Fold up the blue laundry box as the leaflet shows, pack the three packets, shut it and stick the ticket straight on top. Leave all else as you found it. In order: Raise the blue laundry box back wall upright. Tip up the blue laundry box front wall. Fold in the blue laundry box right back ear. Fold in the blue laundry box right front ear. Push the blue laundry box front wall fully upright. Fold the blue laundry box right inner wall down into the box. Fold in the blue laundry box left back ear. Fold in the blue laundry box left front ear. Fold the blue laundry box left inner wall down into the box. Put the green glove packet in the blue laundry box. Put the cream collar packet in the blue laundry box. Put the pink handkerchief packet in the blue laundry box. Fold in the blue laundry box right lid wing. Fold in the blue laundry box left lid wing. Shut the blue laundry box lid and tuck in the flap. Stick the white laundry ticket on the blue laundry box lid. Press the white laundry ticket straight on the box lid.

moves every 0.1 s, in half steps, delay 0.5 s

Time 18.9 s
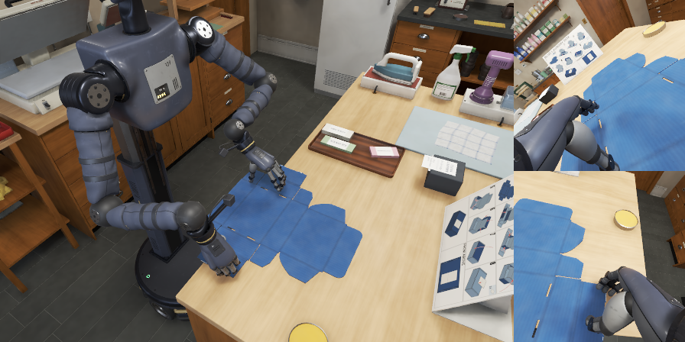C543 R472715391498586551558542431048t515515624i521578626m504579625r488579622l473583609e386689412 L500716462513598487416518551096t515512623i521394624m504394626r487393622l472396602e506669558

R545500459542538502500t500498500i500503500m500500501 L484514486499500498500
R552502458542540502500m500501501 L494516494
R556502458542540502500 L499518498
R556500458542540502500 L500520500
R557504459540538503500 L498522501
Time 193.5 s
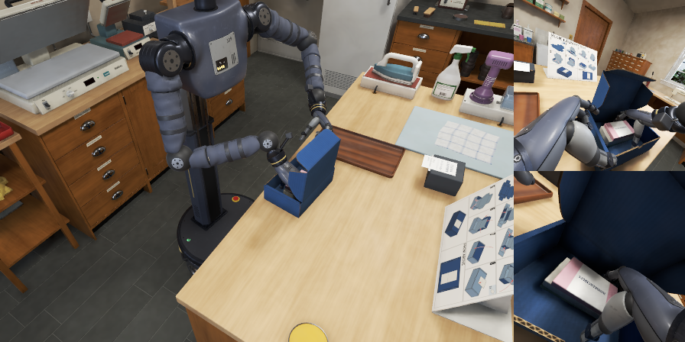C543 R529727464503600499577497436095t515492624i521602625m504602625r488602622l472600605e429694475 L549701505445550433430517569055t515501624i515406626m506457574r490460566l479461559e555655628

Rm501497502 L506512498501512489500t500495500i500504500
R497520500 L505512496502510490500t500495500i500504500
R497514500 L503514495501510492500t500496500i500504500
R497504500 L498520491499510493500t500497500i500504500
R500486500e502496490 L492526484500506494500t499500500i500501500
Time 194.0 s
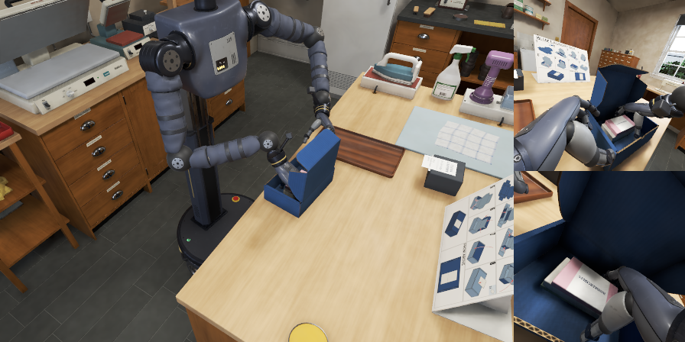C543 R529727464502600499577498436095t515492624i521602625m504602625r488602622l472600605e429694475 L550704505443554439440523577045t515493624i516411626m506456574r490460566l479461559e561649624

R501464502 L486530480t500489499i500511499m500500498r500500498l500500499
R503438503t500499500m499500500 L490526488500500500500t500499500i499502500m500500499r499500500l500500501
R500422506t498493499m499502499 L493520495t501490499i500511499m500500499r500500499l500500499
R499416508t498492498 L499516498t500505500i500496500m500500501r500500501l500500501
R499418514499498498500t499498499i500497500m500499499r500498500l500499500e526488478 L500518500i500497500
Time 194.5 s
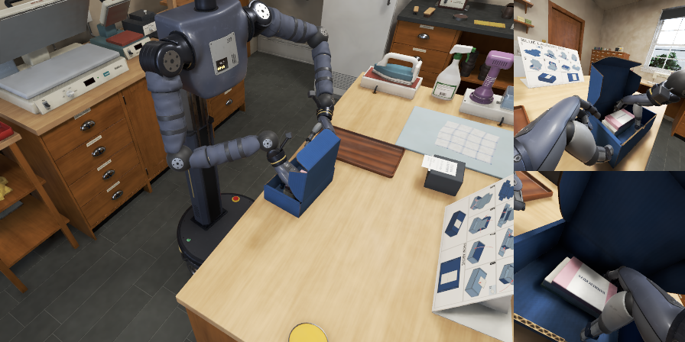C543 R529727464502600499577498436091t516496625i521602625m505601626r488602622l472600605e429694475 L550708504442559444450528582036t515487624i516417626m506456574r490460566l479461559e564647619

R493422532491498489500t500507501i500495501m500499500e511494485 L498516501i499496500
R486426551485498482500t500502500i500497500m500497500r500497500l500498501e498504504 Li498496500
R485426560482496476500t500504501i500498500m500498500r500496500
R491424555482496476500t500515501i500492501m500495500r500496500l499500500 Li497496500
R500422544482496476500t499500500i500501500m500499500 Li496497500
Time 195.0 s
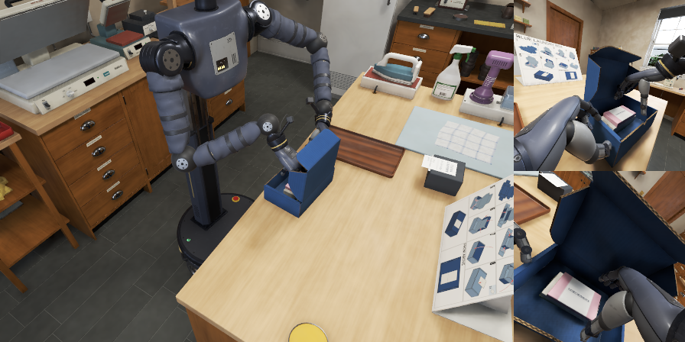C543 R529709465502600499577497436093t515494625i521602625m504601626r488602622l472600605e434692472 L548713502442559444450529582028t515482624i516423625m506456574r490460566l479461559e563652616

R511418532482498476500t500512500i500494501m500496500
R521414522482498476500t500493498i500501499m500499500l500502499e544492500
R532424507484496477500t500505500i500497500m500497500 Li496497500
R557462481490498488500t501519499i500490500m500492500 Li496497501
R577504459t500494499i500502499m500501500 L500514497
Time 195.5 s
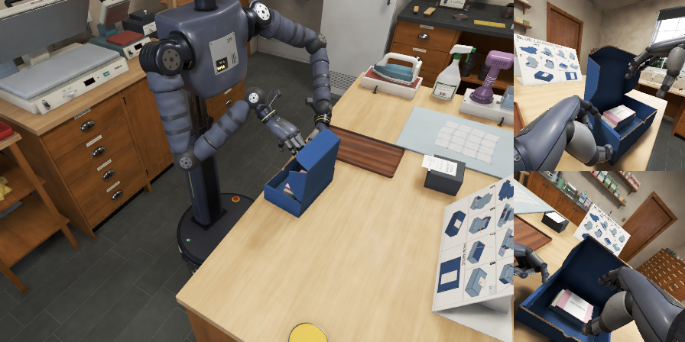C543 R526687479522596484576473441074t516505626i521593626m504596626r488596622l472595607e435693473 L548713502442559443450529582034t515487624i517420625m506456574r490460566l479461560e563653616

R580532449m500503500
R568550451e505490478 Li496497500
R552566456504500502500
R540570464507500505500 Li496496499
R523548478
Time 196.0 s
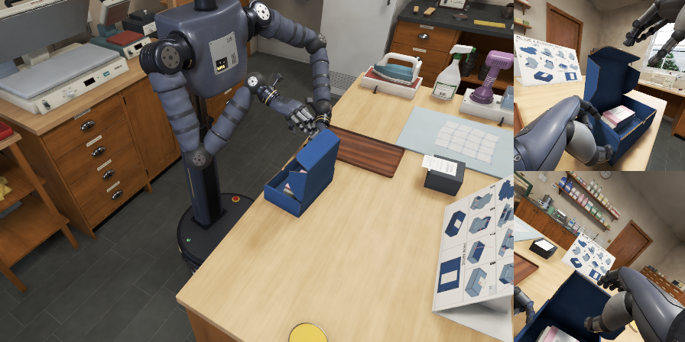C543 R536670480538588472570453447058t516515626i521587627m504590626r488596622l473594607e446690473 L548713502442559443450530581034t515487624i515420626m506456574r490460566l479461560e563653616

Li497503499
Li497505500
Li498506500
Li498508500
Li499510500
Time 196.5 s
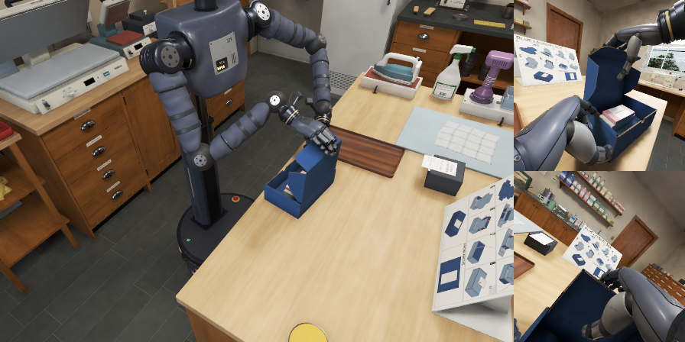C543 R551684469536590475572456446081t515499625i521594625m504595626r488596622l473594607e448688470 L548713502442559443450530581037t515487624i514413626m506456574r490460566l479461560e563653616

Li499511499
Li499511499
Li499512499
Li499513499
R494500502501500502500 Li499514499
